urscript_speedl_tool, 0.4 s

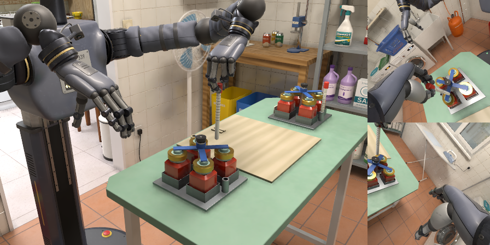R -166 270 625, 0 100 0, 96 -1 -28, 96, tips 15 -12 123, 21 106 124, 4 106 125, -13 107 122, -28 104 102. L 91 265 867, -1 100 0, 68 1 73, 10, tips 15 -34 125, 24 -58 126, 6 -59 126, -10 -43 56, -22 -41 51. Base. Camera 557, 0 39 92, 100 1 0

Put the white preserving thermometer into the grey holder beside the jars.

speedl(in_tool([0.000, 0.000, 0.000, 0.00, 0.00, 0.00]), a=5) # right
rq_move(0) # right
set_thumb([0.000, 0.000, 0.000]) # right
set_index([0.000, 0.000, 0.000]) # right
set_middle([0.000, 0.000, 0.000]) # right
set_ring([0.000, 0.000, 0.000]) # right
set_little([0.000, 0.000, 0.000]) # right
speedl(in_tool([-0.135, -0.088, 0.062, -0.01, -0.01, -0.29]), a=5) # left
rq_move(255) # left
set_thumb([0.000, 0.000, 0.000]) # left
set_index([0.000, 0.000, 0.000]) # left
set_middle([0.000, 0.000, 0.000]) # left
set_ring([0.000, 0.000, 0.000]) # left
set_little([0.000, 0.000, 0.000]) # left
set_base([0.000, 0.000, 0.000])
